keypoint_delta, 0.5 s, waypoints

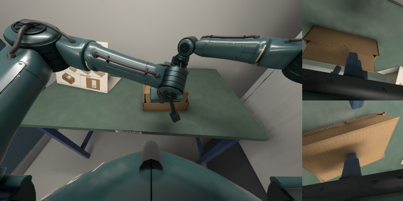R 80 326 422, -27 96 9, -96 -27 -1, 0. L 49 326 316, -2 86 52, -100 -1 -3, 0. Base. Head 0 46. Camera 446, 0 72 70, 100 0 0

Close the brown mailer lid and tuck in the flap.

R500524494500500499500500499 L425429534502530419502530419 B500500500
